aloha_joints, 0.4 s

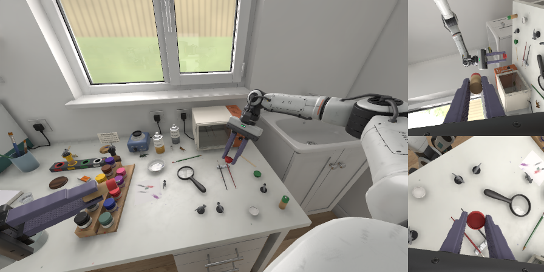R joints 96 71 -104 78 -61 80 -106, 467 -407 149, 1 42 -91, 95 29 14, 35. L joints 86 58 -105 107 12 42 150, 430 26 312, 0 -100 0, 8 0 -100, 22. Torso joints 333. Base. Head -35 34. Camera 143 -51 581, 68 -47 -56, -57 -82 0
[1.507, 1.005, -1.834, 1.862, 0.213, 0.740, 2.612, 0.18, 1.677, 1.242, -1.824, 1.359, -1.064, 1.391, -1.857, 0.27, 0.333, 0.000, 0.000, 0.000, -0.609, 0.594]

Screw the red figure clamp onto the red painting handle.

[1.508, 1.006, -1.834, 1.864, 0.214, 0.739, 2.613, 0.00, 1.625, 1.279, -1.767, 1.493, -0.676, 1.315, -2.070, 0.00, 0.332, 0.000, 0.000, 0.000, -0.609, 0.594]
